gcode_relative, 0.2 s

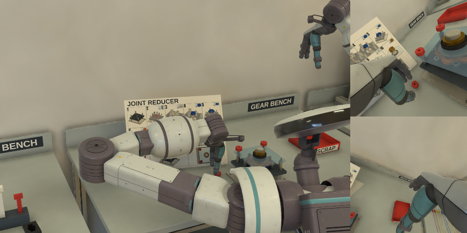R 719 -221 459, 0 0 -100, 100 0 0, 119, tips 21 -13 152, 30 130 154, 6 130 155. L 616 167 56, 2 -1 -100, -99 17 -2, 38, tips 22 -28 153, 34 -87 155, 9 -87 154. Base. Camera -960 575 959, 91 -14 -39, -14 -99 2

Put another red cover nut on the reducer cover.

T2 G91 G1 X1.9 Y-3.0 Z-4.4 A0.0 B0.0 C0.0 S38.8
